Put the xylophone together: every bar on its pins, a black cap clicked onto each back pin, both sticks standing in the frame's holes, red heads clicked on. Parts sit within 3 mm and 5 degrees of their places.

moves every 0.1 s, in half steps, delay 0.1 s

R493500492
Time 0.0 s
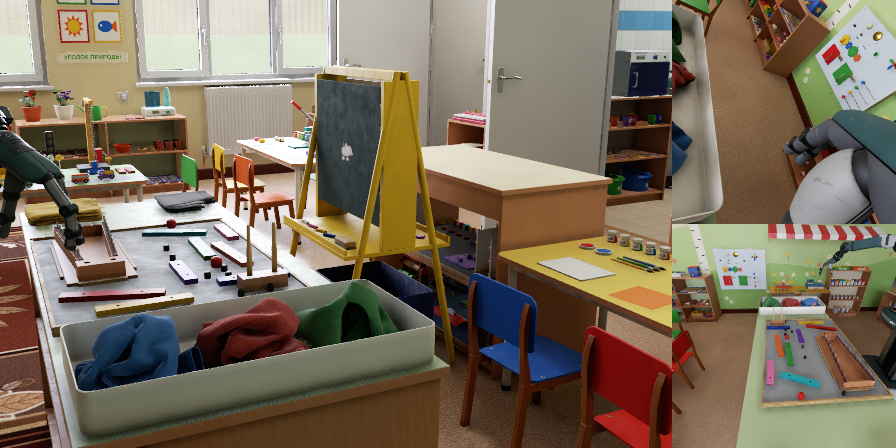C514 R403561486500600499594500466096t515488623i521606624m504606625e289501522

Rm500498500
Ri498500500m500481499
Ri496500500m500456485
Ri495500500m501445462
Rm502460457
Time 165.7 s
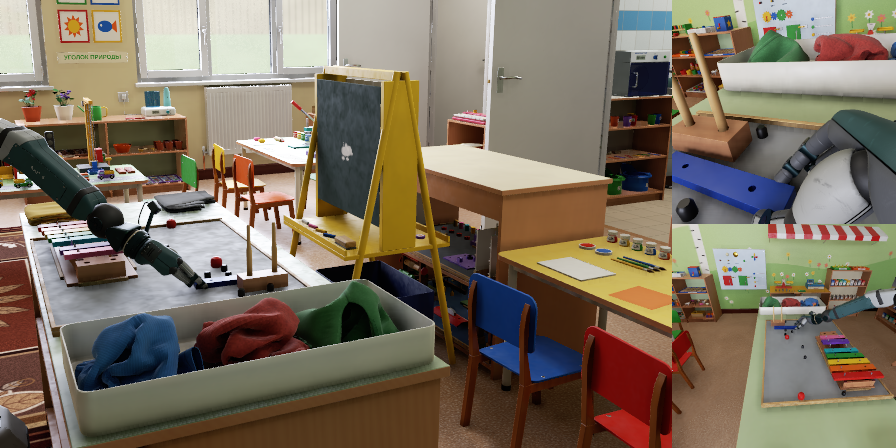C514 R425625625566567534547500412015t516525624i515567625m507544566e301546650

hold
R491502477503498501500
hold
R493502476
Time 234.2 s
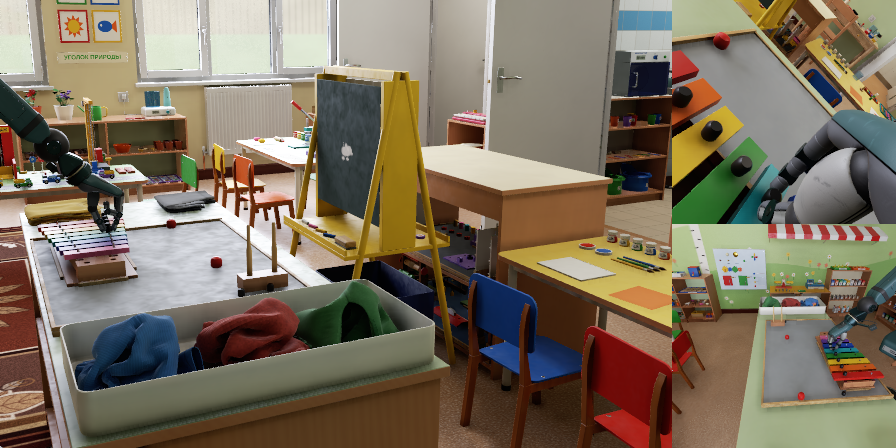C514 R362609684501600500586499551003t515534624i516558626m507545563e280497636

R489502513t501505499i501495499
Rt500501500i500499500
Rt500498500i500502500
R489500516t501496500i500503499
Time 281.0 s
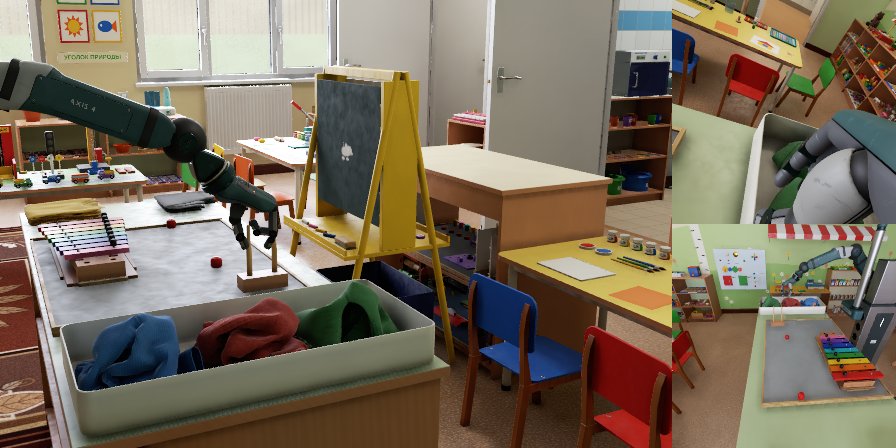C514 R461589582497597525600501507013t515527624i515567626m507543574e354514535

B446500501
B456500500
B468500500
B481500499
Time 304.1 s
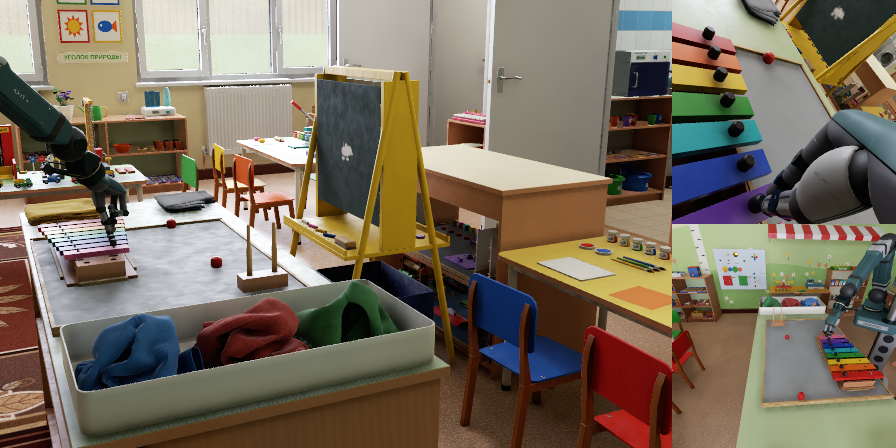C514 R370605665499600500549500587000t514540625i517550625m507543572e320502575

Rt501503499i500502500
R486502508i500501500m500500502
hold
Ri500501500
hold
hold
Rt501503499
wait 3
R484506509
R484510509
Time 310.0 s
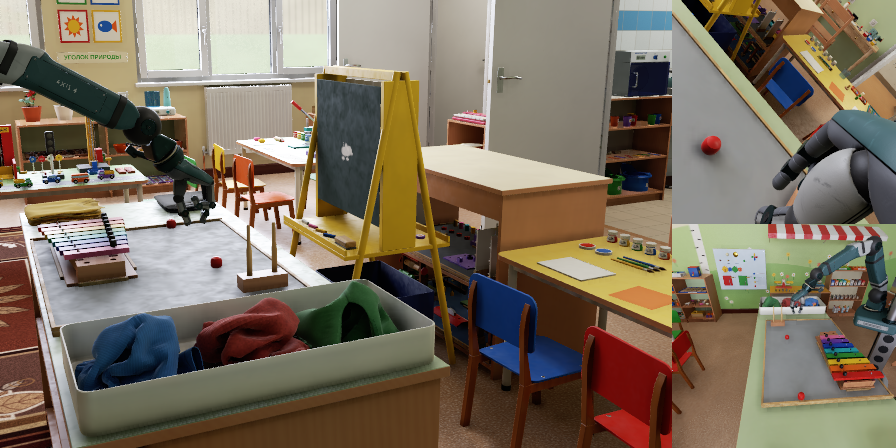C514 R430591633499600500582501557010t515529624i515564626m506543574e340507567

R595480465498516497500
R582482470501514497500
R562486480499510498500
R535492489499506498500
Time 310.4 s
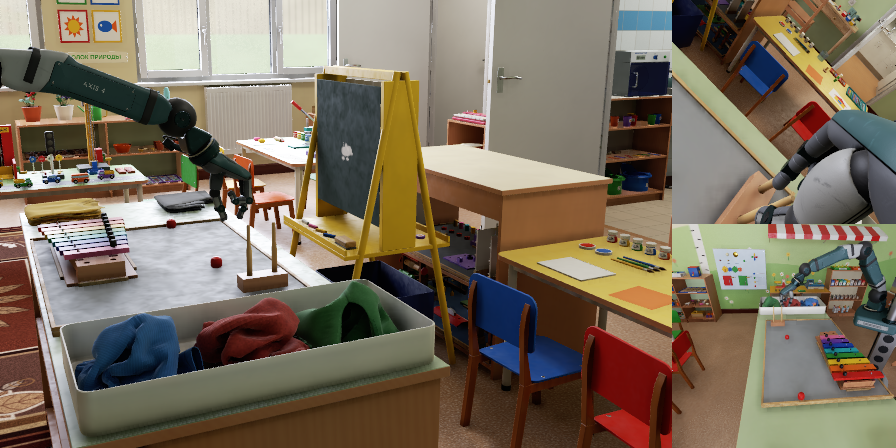C514 R449587625499600500588501548010t515529624i515564626m506543574e349513567

R512496497
hold
hold
R493502509
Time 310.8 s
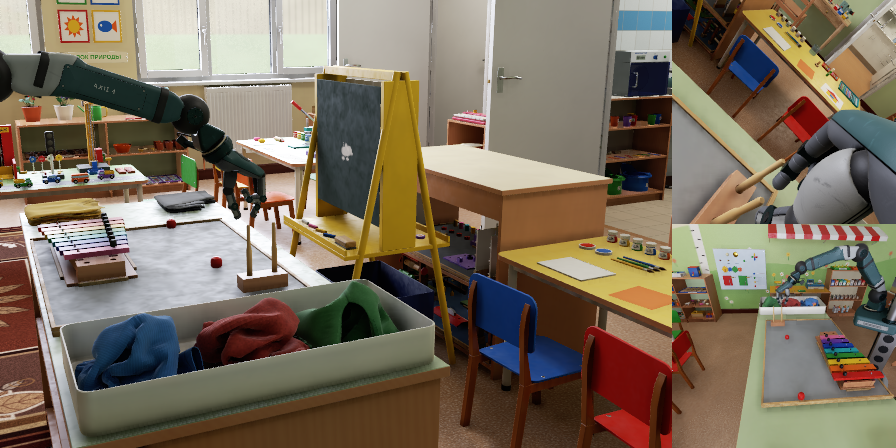C514 R453586623500600500588500547010t515529624i515564626m506543574e350513567

hold
hold
R496502509
R499502510
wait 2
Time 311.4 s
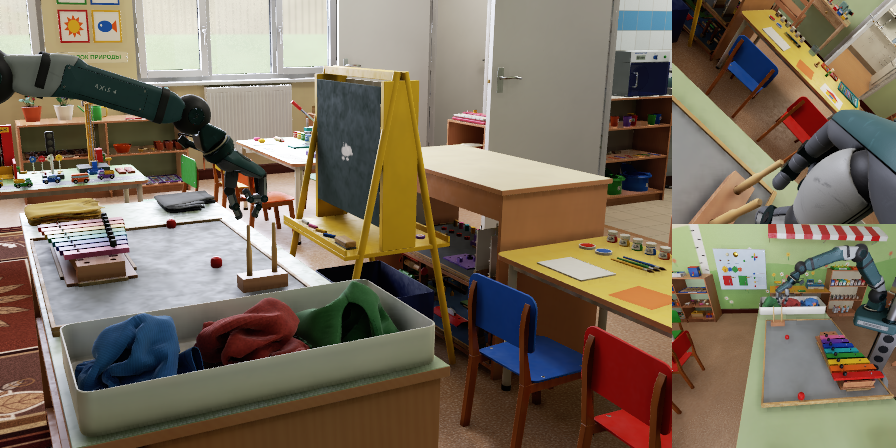C514 R454586623500600500588500547010t515529624i515564626m506543574e351514567

R493500509
hold
R493506509
R492522510
R493536509
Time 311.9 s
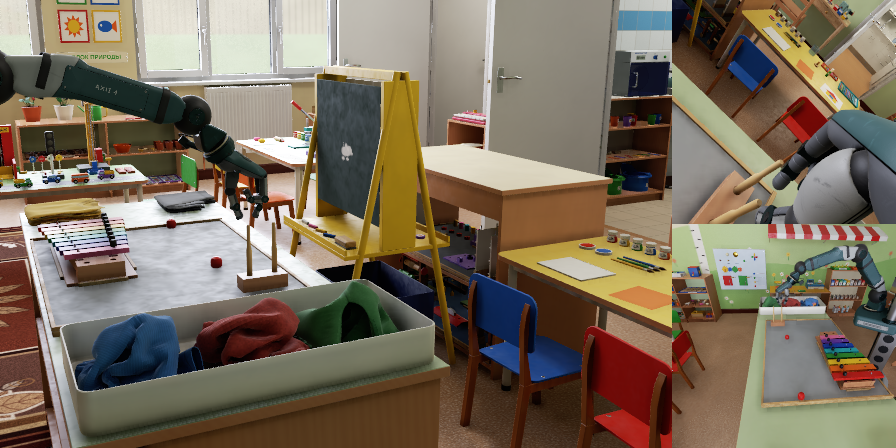C514 R454588623500600500588500547010t515529624i515564626m506543574e351514568

R494540510
R493538509
R493534509
R493530509
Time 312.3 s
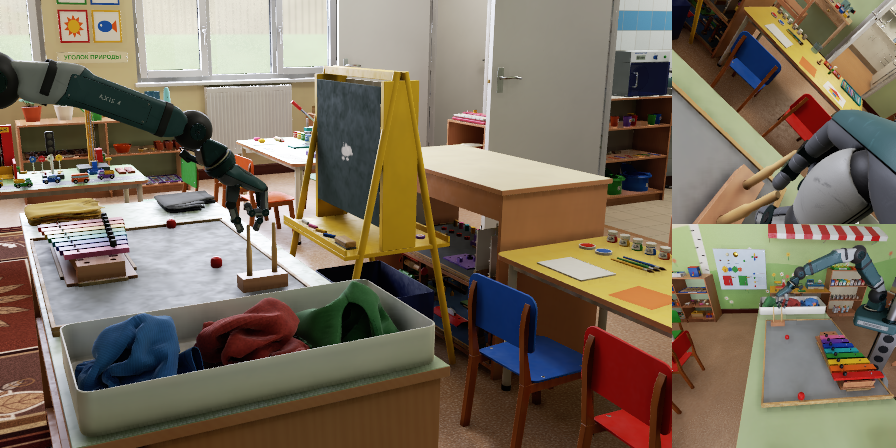C514 R454595623500600500588500547010t515529624i515564626m506543574e353516568

R493516509
hold
hold
hold
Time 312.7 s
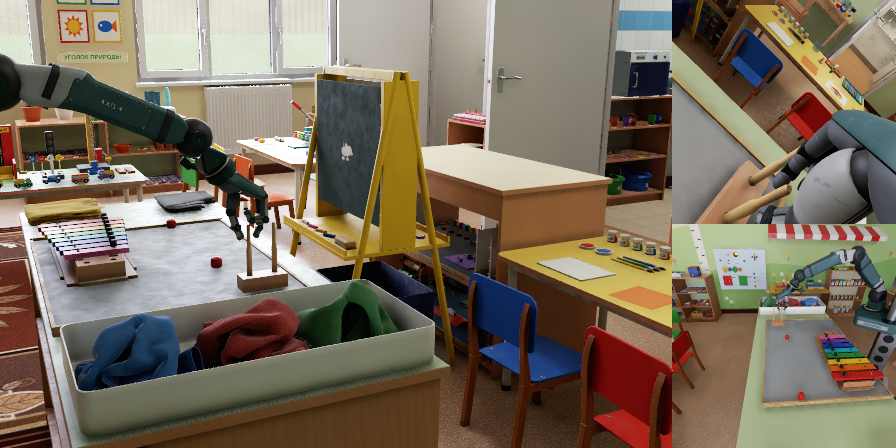C514 R454597623500600500588500547010t515529624i515564626m506543574e353516569

R493502509t500505500i501493499
hold
hold
Rt500504500i500496500
Rt500504500
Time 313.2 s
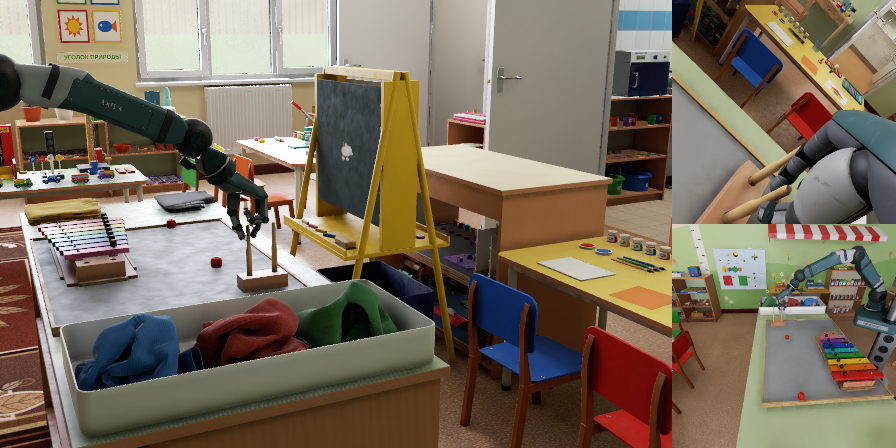C514 R454597623500600500588500547001t515534624i516557625m506543574e353516569

Rt500504500i500496500
Rt500501500i500499500
Rt501504498i501495498m500500498
Rm500500497
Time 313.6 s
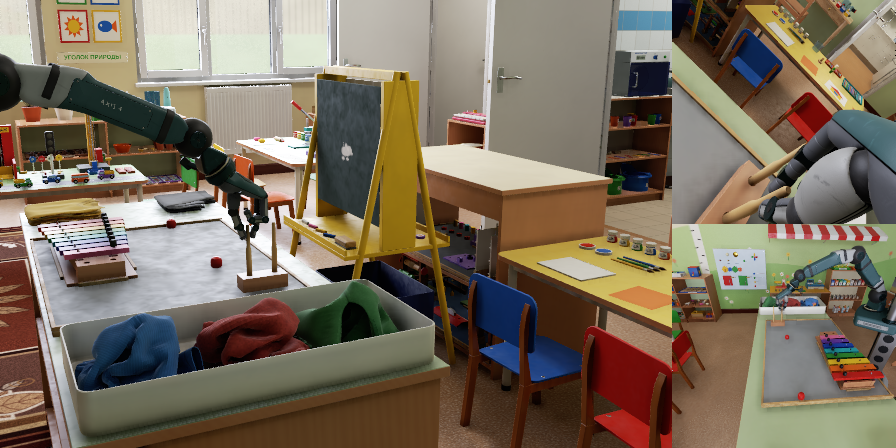C514 R454597623500600500588500547000t515535625i516556626m506543574e353516569

Rt501506498i501494498m500500497
Rt500506499m500500497
Rm500500497
Rm500500497
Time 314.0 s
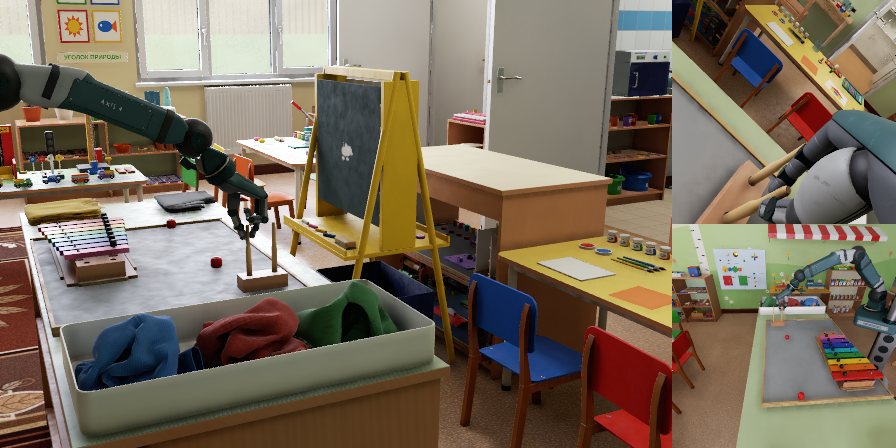C514 R454597623500600500588500547000t515536624i516555625m507543570e353516569

R493492509
R493466509m500501498
R484440512
R459432517499496498500
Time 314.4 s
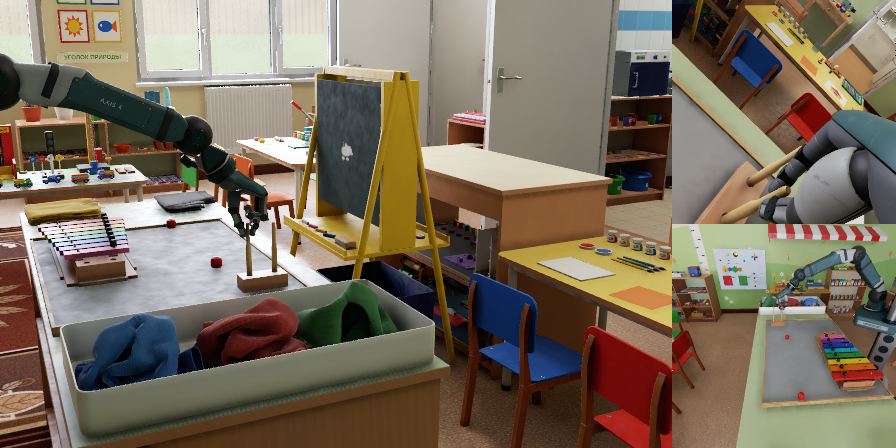C514 R454593623500600500588500547000t515536624i516555625m507544567e352515568

R428440524499494498500
R402464530498490501500
R387484536498488501500
R382496539498486501500
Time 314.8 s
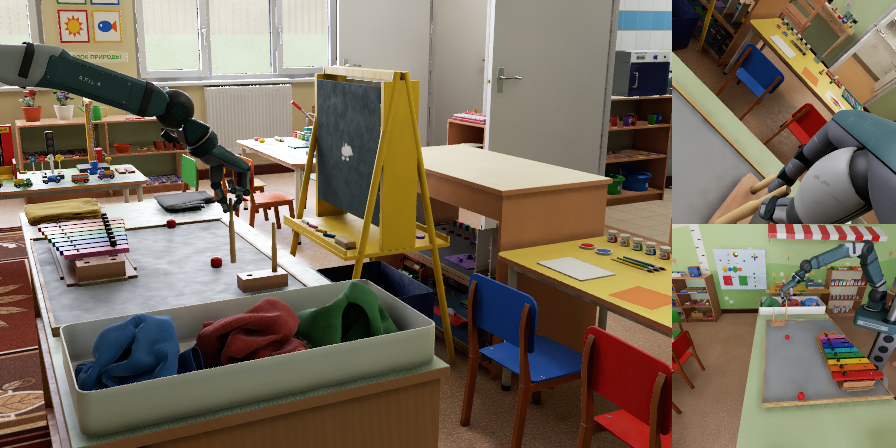C514 R440583626500600500585500552000t515536624i516555625m507545567e339506565

R380498540499484498500
R379498538497484499500
R377496539498484501500
R378496541498484501500
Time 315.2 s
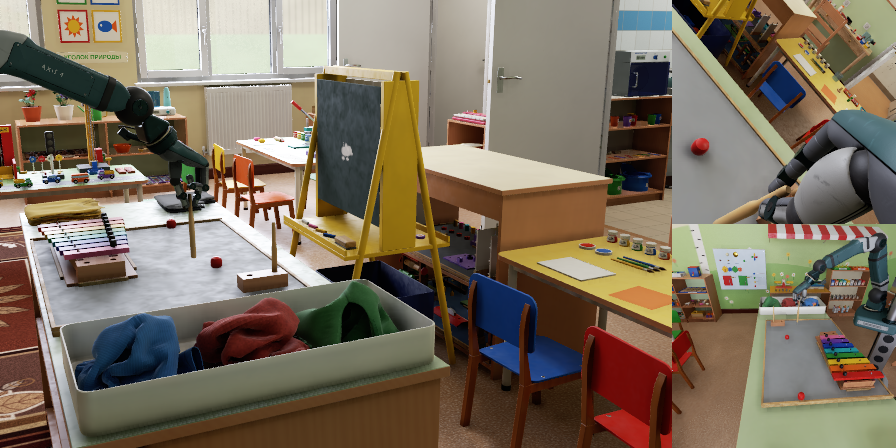C514 R418582632501600500579500561000t515536624i516555625m507545567e326499561

R376496542498482501500
R375496540498480501500
R374498541498480501500
R375498540500480500500
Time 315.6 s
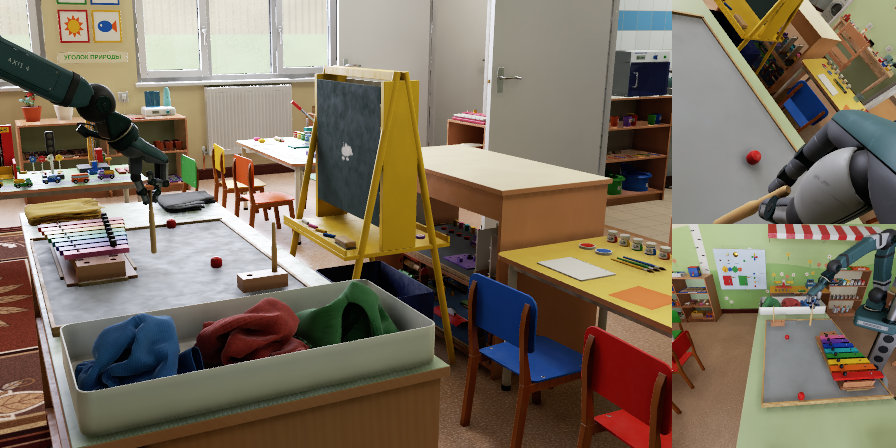C514 R396581637500600499570500572000t515536624i516555625m507545567e315495556

R386502539500480500500
R414516532498486501500
R445524525498492501500
R467520519
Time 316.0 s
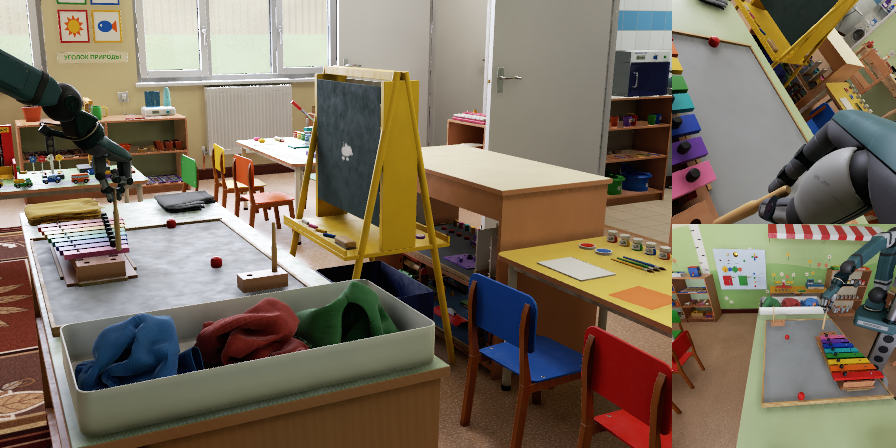C514 R379582641500600499561500579000t515536624i516555625m507545567e311494554

hold
hold
hold
R486508513
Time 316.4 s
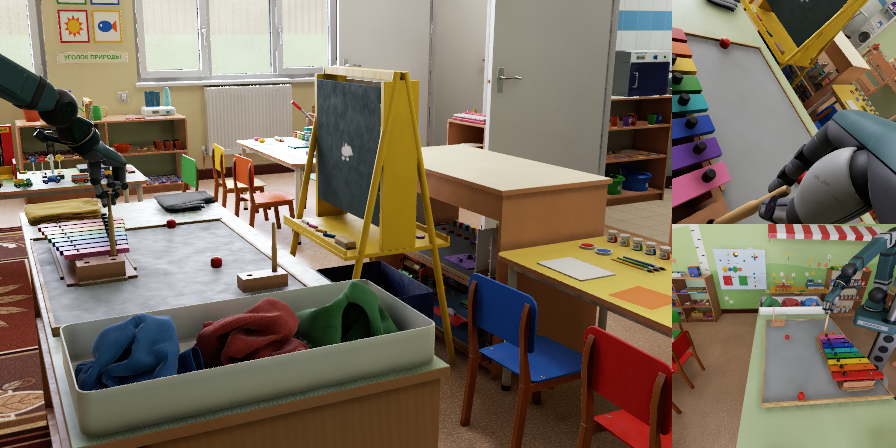C514 R377584642500600499560501580000t515536624i516555625m507545567e311494554

R484512512502502499500
hold
R484504509
hold
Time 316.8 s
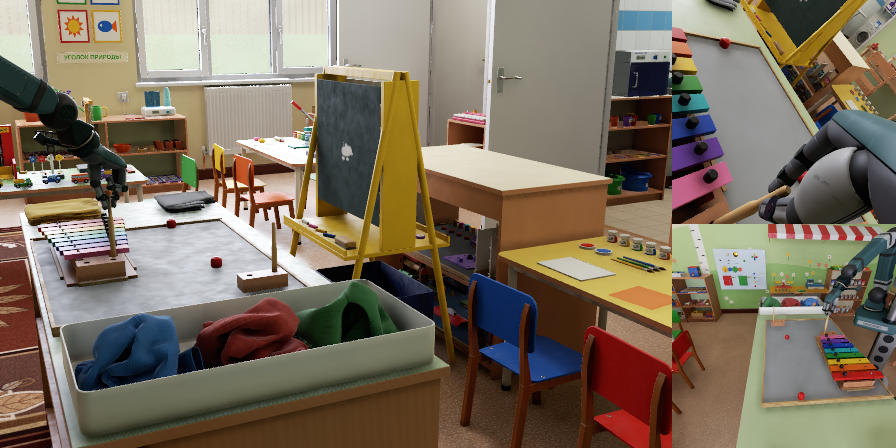C514 R377585642500600500561500580000t515536624i516555625m507545567e311494555

hold
R485502511
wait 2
R485504511
R485506511
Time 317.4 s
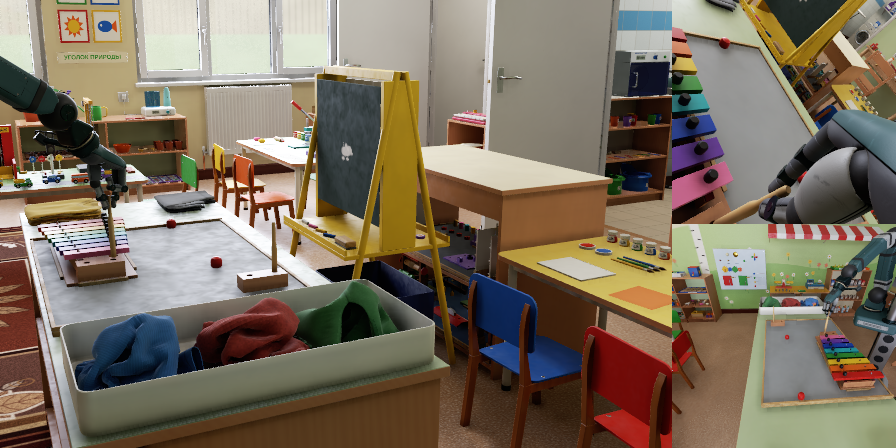C514 R377585642500600500561500580000t515536624i516555625m507545567e311494555

R485510511
R484512509
R484514509
R487510510
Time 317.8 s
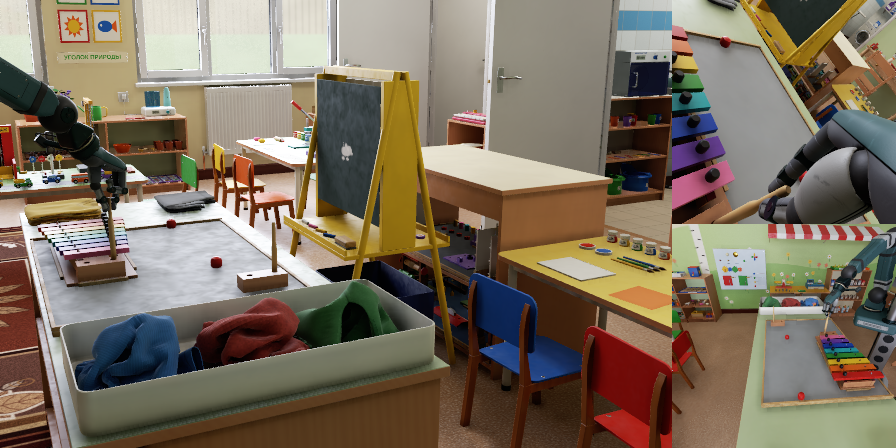C514 R377587642500600500561500580000t515536624i516555625m507545567e312495555

R487506510
R487502510500502500500
hold
hold
